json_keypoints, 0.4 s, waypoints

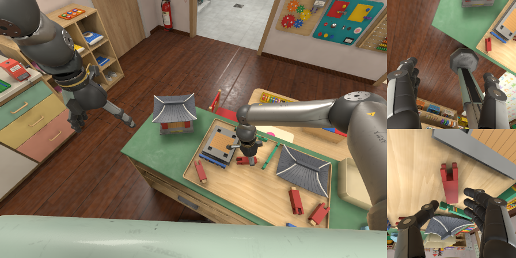R 492 -264 74, 1 -33 -94, 100 4 0, 50, tips 0 -35 145, 23 32 146, 0 32 146, -23 32 146. L 404 269 443, 0 0 -100, 0 -100 0, 126, tips 0 76 145, 23 -74 147, 0 -74 147, -23 -74 147. Base. Head 2 55. Camera 127 3 831, 56 2 -83, 4 -100 0
{"right": {"points": [490.3, -224.1, 186.8, 456.9, -265.6, 73.8, 526.8, -262.6, 73.6], "thumb": [0.0, -35.2, 145.0], "index": [23.0, 32.5, 146.5], "middle": [0.0, 32.5, 146.5], "ring": [-23.0, 32.5, 146.5]}, "left": {"points": [404.4, 269.4, 562.7, 404.2, 196.2, 442.8, 404.3, 342.3, 442.6], "thumb": [0.0, 75.7, 144.9], "index": [23.0, -74.1, 146.5], "middle": [0.0, -74.1, 146.5], "ring": [-23.0, -74.1, 146.5]}, "base": [0.0, 0.0, 0.000], "head": [0.038, 0.968]}

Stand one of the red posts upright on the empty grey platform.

{"right": {"points": [490.3, -222.2, 144.0, 456.6, -264.0, 31.2, 526.2, -261.0, 30.8], "thumb": [0.0, -35.0, 145.0], "index": [23.0, 32.3, 146.4], "middle": [0.0, 32.3, 146.4], "ring": [-23.0, 32.3, 146.4]}, "left": {"points": [404.1, 269.4, 562.7, 404.0, 196.2, 442.8, 404.1, 342.3, 442.7]}, "base": [0.0, 0.0, 0.001]}
